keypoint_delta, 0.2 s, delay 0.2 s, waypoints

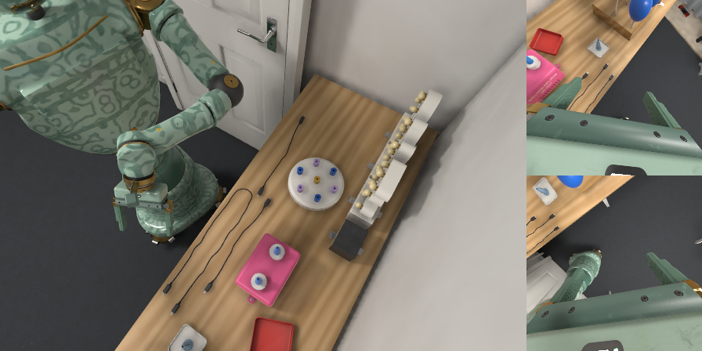R -655 634 -61, 0 100 0, -77 0 -64, 110. L -309 792 212, -7 78 -63, -99 0 12, 110. Base. Camera 1102, -2 91 41, 100 2 0

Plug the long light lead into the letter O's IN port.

R501499501500501499500501499 L500499500502502501502502502 B525518468
